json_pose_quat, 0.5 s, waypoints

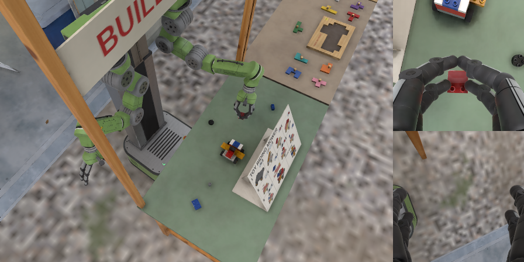R 158 -502 144, 20 -29 -94, -20 -95 25, 126, tips 18 -74 147, 18 74 147, -18 74 147, -18 -74 147. L 509 158 128, 12 -35 -93, -95 -32 0, 0, tips 18 5 146, 18 -8 146, -18 -18 146, -18 17 146. Base. Camera 801 -612 1387, -29 39 -87, 80 60 0
{"right": {"position": [0.158, -0.502, 0.144], "rotation": [0.136, 0.980, -0.089, 0.114], "gripper": 0.126, "thumb": [0.018, -0.074, 0.147], "index": [0.018, 0.074, 0.147], "middle": [-0.018, 0.074, 0.147], "ring": [-0.018, -0.074, 0.147]}, "left": {"position": [0.509, 0.158, 0.128], "rotation": [0.109, 0.798, -0.573, 0.150], "gripper": 0.000, "thumb": [0.018, 0.005, 0.146], "index": [0.018, -0.008, 0.146], "middle": [-0.018, -0.018, 0.146], "ring": [-0.018, 0.017, 0.146]}, "base": [0.000, 0.000, 0.000]}

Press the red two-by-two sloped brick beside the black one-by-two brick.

{"left": {"position": [0.557, -0.006, 0.137], "rotation": [0.129, 0.728, -0.659, 0.142], "thumb": [0.018, 0.001, 0.145], "index": [0.018, -0.005, 0.145], "middle": [-0.018, -0.014, 0.145], "ring": [-0.018, 0.012, 0.145]}}
